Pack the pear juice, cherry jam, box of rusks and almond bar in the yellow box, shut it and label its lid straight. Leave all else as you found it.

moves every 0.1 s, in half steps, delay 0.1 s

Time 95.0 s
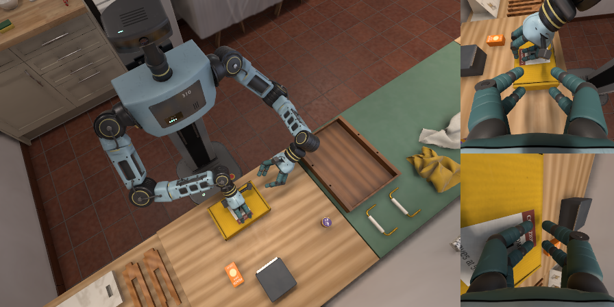C565 R495752293536574443540433437012t519487630i519515631m481515631r481487630e400710311 L520725325435565459452508588040t518528632i519472631m481472631r481528631e533711417

Rr500498501
Rt500497501r500497501
R498502500t500496501r500496502
R498488500
R495476503t500495502r500495502
R485474520
R473482540t501500500r500499500
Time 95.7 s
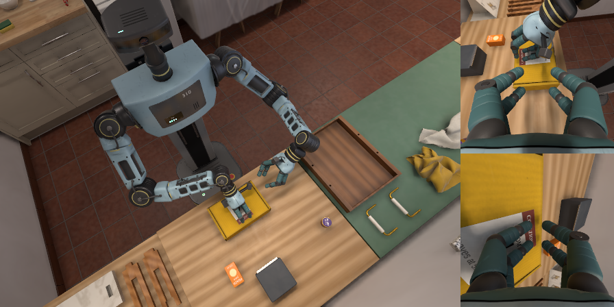C565 R495750293536574444540433437015t518483632i519515631m481515631r481484632e400710311 L520726324435565459452508588040t518528632i519472631m481472631r481528631e533711417

R468498545t500502499r500501499 L497498503
R472508538r500502499
R483520523e493506504
R491526513
R497520505
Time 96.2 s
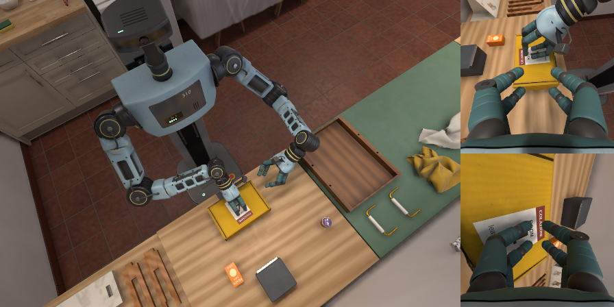C565 R491750300536574443540433437014t519485631i519515631m481515631r481485631e397712312 L520725325435565459452508588040t518528632i519472631m481472631r481528631e533711417

R498510500
R498506500
Rt500498501r500498501
Rr500497501
R498500499t500497502r500496502
R498488500t500496502
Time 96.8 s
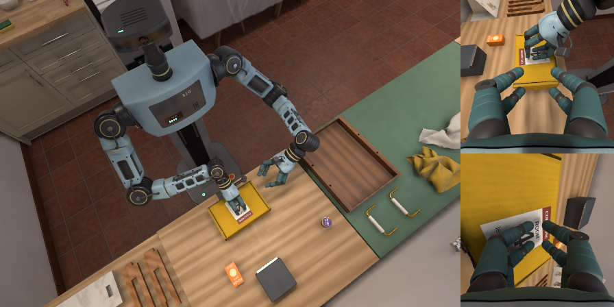C565 R490752301536574444540433437011t518487630i519515631m481515631r481487630e397712312 L520725325435565459452508588040t518528632i519472631m481472631r481528631e533711417

R497476503r500495502
R485476520t500496501
R473482540t500500499r500500499
R468496545t500501499r500501499
R473508540
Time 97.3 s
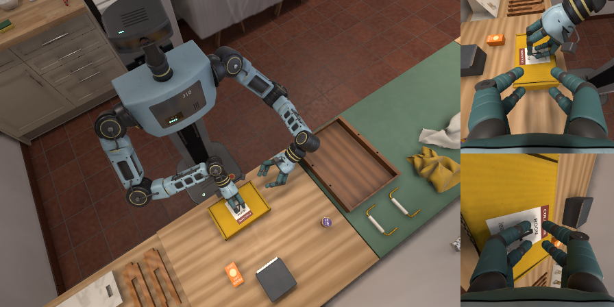C565 R488749305536574444540433437015t518484631i519515631m481515631r481484631e395713313 L520725325435565459452508588040t518528632i519472631m481472631r481528631e533711417

R483520523t500501500r500501500
R492526510
R497522503
hold
hold
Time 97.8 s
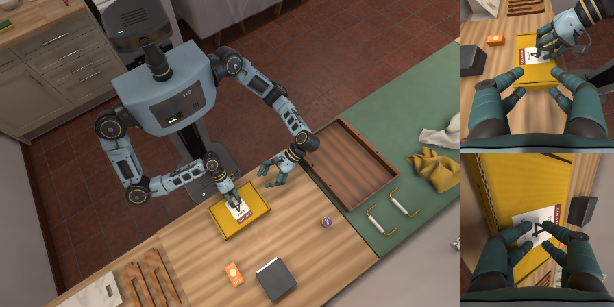C565 R485752309536574443540433437012t518487631i519515631m481515631r481487630e393715315 L520725325435565459452508588040t518528632i519472631m481472631r481528631e533711417

Rt500497501r500497501
hold
Rt500496501r500496501
Rt500495501r500495502
hold
Rt500494502r500494502
hold
R498492500r500494502e504492493
R498474500t500494502r500493502
R494452493t500481501i500512500m500512500r500480501
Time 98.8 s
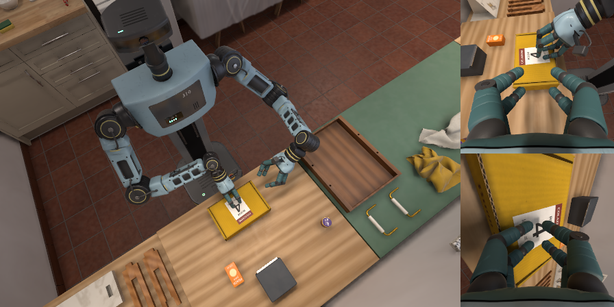C565 R485752309536574444540433437014t518485631i519515631m481515631r481485631e394714314 L520725325435565459452508588040t518528632i519472631m481472631r481528631e533711417

R485432481502500500500t500485500i500513500m500513500r500485500
R467428459504502499500t500492499r500491499
R448430433t500500499r500499499
R432438412e425458457
R425446399e413450458
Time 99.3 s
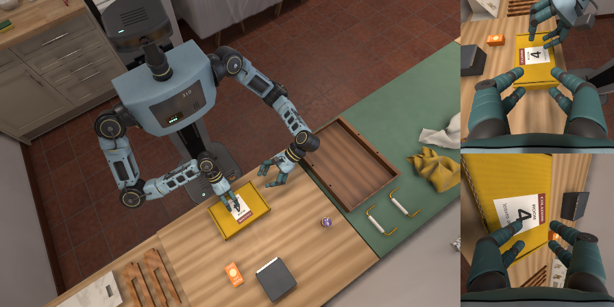C565 R480738301536575445539434435040t518471631i519527631m481528631r481471631e386709308 L520725325435565459452508588040t518528632i519472631m481472631r481528631e533711417

R423450398498500500500
R426450401496500501500
R435454415
R450462432496500501500
R468474456
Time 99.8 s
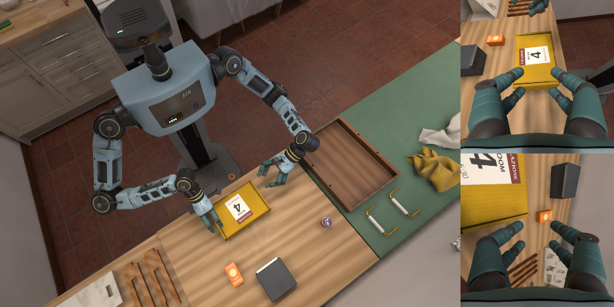C565 R464728280536575444539434436040t518471631i519528631m481528631r481471631e369698302 L520725325435565459452508588040t518528632i519472631m481472631r481528631e533711417

R484486477
hold
hold
hold
hold
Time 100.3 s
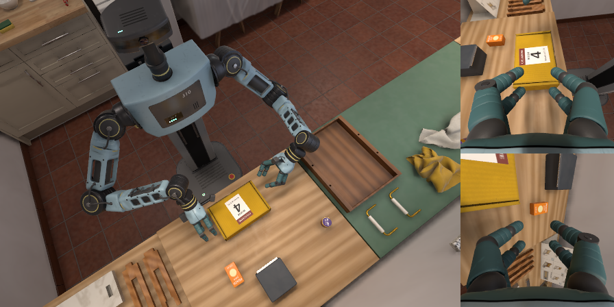C565 R462725276536574443540433437040t518471631i519528631m481528631r481471631e367697302 L520725325435565459452508588040t518528632i519472631m481472631r481528631e533711417

hold
R499500502
hold
hold
R497500503
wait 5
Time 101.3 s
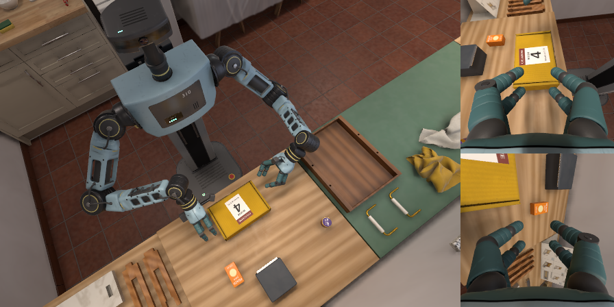C565 R461726276536574443540433437040t518471631i519528631m481528631r481471631e366697302 L520725325435565459452508588040t518528632i519472631m481472631r481528631e533711417

hold
hold
hold
hold
hold
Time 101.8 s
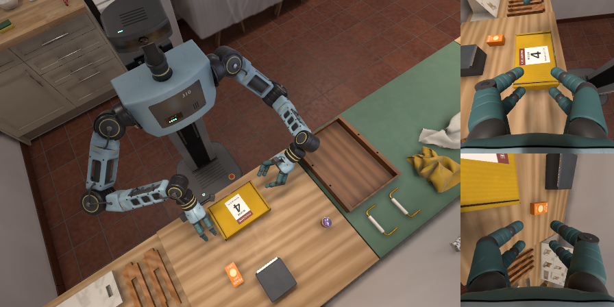C565 R461726276536574443540433437040t518471631i519528631m481528631r481471631e366697302 L520725325435565459452508588040t518528632i519472631m481472631r481528631e533711417

done
